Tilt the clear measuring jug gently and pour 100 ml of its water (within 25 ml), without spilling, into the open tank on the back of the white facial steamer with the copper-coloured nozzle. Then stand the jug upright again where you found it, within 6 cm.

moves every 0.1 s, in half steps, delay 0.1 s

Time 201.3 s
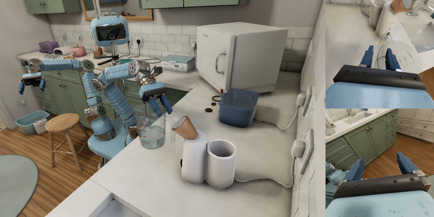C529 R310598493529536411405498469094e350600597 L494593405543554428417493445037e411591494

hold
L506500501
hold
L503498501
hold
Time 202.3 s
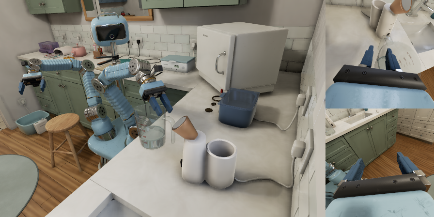C529 R310598493529536411405498469094e350600597 L494590406542554427416493446037e414590494

L524434508490528495500
L530450507487534494500
L531470504484538493500
L530482502484538493500
L528494499483538496500
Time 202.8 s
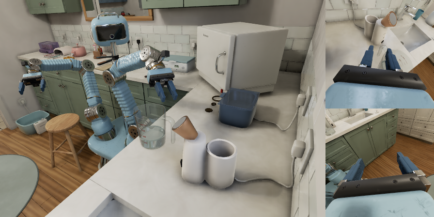C529 R310598493529536411405498468094e350600597 L499578407524545414405494470037e432584506

L527502497483538496500
L524510497483538496500e585496530
L521514496485538498500e582500522
L518520496484538501500e585502515
L517524494482538502500e584504509
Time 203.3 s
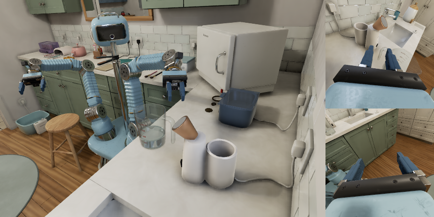C529 R310598493529536411405498468094e350600597 L505579407495532405400495504037e453583513

L516532495482538502500
L513540494484538501500
L508548495485538502500
L507556496484538505500
L506560499487534506500
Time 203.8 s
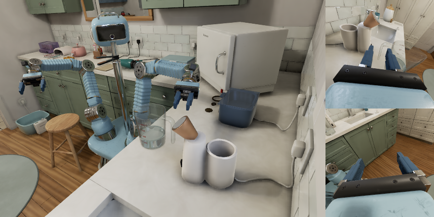C529 R310598493529536411405498468094e350600597 L508589405463518409407496536037e472585511

L504560500489526505500
L503546501492518503500
L501530502497510502500
hold
L500504500
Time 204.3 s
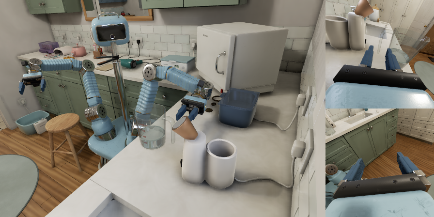C529 R311598493529536411405498469094e350600597 L509601405448510415415496552037e480586507

hold
hold
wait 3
L498498501
hold
hold
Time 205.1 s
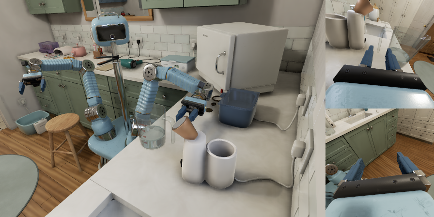C529 R310598493529536411405498469094e350600597 L509601405448510415415496552037e480586507

hold
L496500493
L489502483
L479508471
L472510459
L466510450
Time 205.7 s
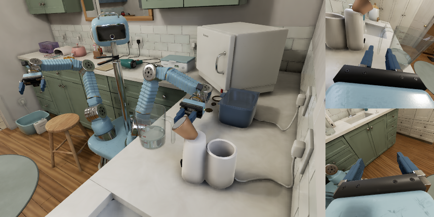C529 R310598493529536411405498469094e350600597 L505603399447510416415496552037e480586505

L467510447
L467508447
L469506451
L473504460
L478502469
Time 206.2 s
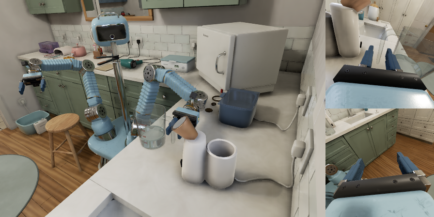C529 R310598493529536411405498469094e350600597 L498606388447511416415496553037e481585500

L486500478
L491498486
L496498493
hold
hold
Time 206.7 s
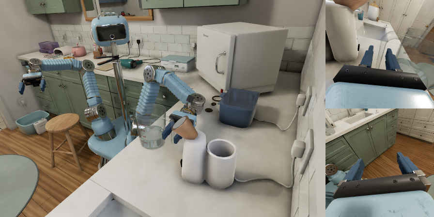C529 R310598493529536411405498469094e350600597 L495606384447510416415496552037e481585498

L501498502500500500464
hold
hold
hold
L500496500
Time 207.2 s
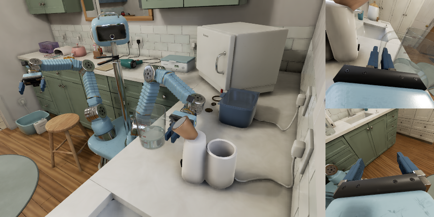C529 R310598493529536411405498469094e350600597 L495606384447510416415496553014e481585498

L500490500
L501482502
L501466502
L501452502
L498440501
L499438503
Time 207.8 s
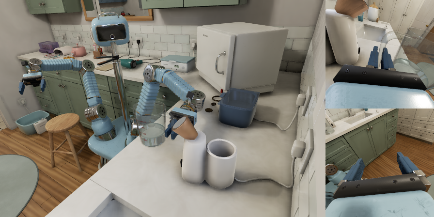C529 R311598493529536411405498469094e350600597 L496600384447511416415497553014e481585499

L499448503
L500464500
L500480500
hold
hold
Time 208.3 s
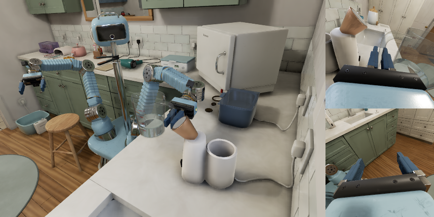C529 R310598493529536411405498469094e350600597 L496591384448511415415497552014e480585499

L499496503502500503500
hold
hold
L508496497
L518496496502498503500
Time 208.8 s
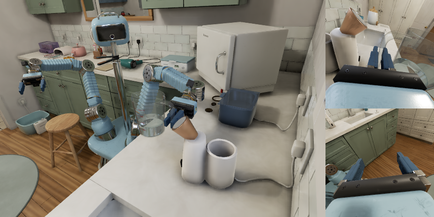C529 R310598493529536411405498469094e350600597 L496591384448511416415497552014e480585499

L535494492501492502500
L551490491500488500500
L574484489499482498500
L592478489498478497500
L603472492496472493500
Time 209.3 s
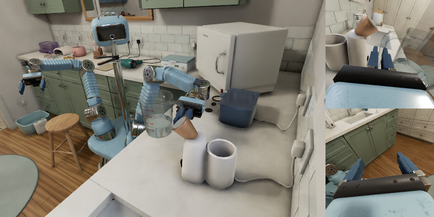C529 R311598493529536411405498469094e350600597 L511589382457511410410500543014e482585493

L606466495495468492500
L603464499495466489500
L598464502497468488500
L590464505496468486500
L586464505498468485500
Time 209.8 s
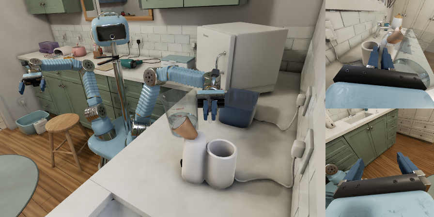C529 R311598493529536411405498469094e350600597 L533582381481511403403511521014e482585487

L580464504497470483500
L575464503498472482500
L569466501500472481500
L565466502500472481500
L561470499501472478500
